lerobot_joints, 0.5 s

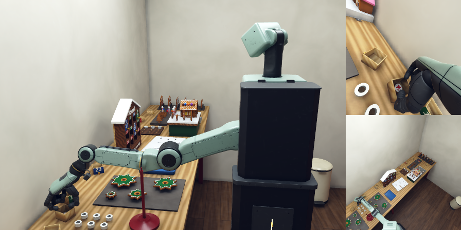R joints -96 63 35 13 -63 -23, -59 823 889, 1 0 -100, -43 90 0, 22, tips 22 27 129, 23 85 130, 8 52 85, -13 49 75. Torso joints 545. Base. Camera -1072 160 1611, 95 17 -28, 17 -98 -2
{"j1.pos": -95.5, "j2.pos": 63.1, "j3.pos": 34.6, "j4.pos": 13.2, "j5.pos": -63.0, "j6.pos": -22.7, "grip.pos": 19, "thumb_x.pos": 22.2, "thumb_y.pos": 27.1, "thumb_z.pos": 128.8, "index_x.pos": 22.8, "index_y.pos": 84.9, "index_z.pos": 130.4, "middle_x.pos": 7.9, "middle_y.pos": 52.2, "middle_z.pos": 85.3, "ring_x.pos": -13.3, "ring_y.pos": 49.0, "ring_z.pos": 75.3, "t1.pos": 545.1, "forward.pos": 0.0, "left.pos": 0.0, "turn_left.pos": 0.0}

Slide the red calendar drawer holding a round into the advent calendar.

{"j1.pos": -95.5, "j2.pos": 64.3, "j3.pos": 38.4, "j4.pos": 12.7, "j5.pos": -67.8, "j6.pos": -21.4, "grip.pos": 20, "thumb_x.pos": 22.3, "thumb_y.pos": 27.0, "thumb_z.pos": 128.8, "index_x.pos": 22.8, "index_y.pos": 85.0, "index_z.pos": 130.4, "middle_x.pos": 7.9, "middle_y.pos": 52.2, "middle_z.pos": 89.1, "ring_x.pos": -13.3, "ring_y.pos": 48.8, "ring_z.pos": 79.2, "t1.pos": 545.1, "forward.pos": -0.1, "left.pos": 0.0, "turn_left.pos": 0.0}
